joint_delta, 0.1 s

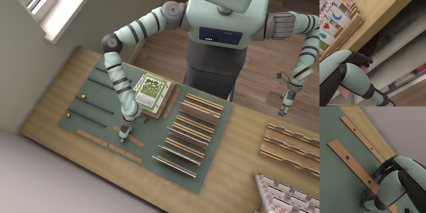R joints 97 69 -102 89 -141 59 -116, 645 -342 769, -2 -8 -100, 95 -32 0, 16, tips 14 19 90, 14 59 91, 5 37 62. L joints -35 43 22 142 58 -66 35, 287 384 720, -1 0 -100, -100 0 1, 81, tips 13 10 103, 18 -89 104, 3 -90 105. Torso joints 142. Base. Camera 839 -5 1832, -34 -19 -92, -26 96 -10

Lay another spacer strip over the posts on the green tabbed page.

R499499499499502500499493t501505500i501496501m500500501 L500501501501501499501500
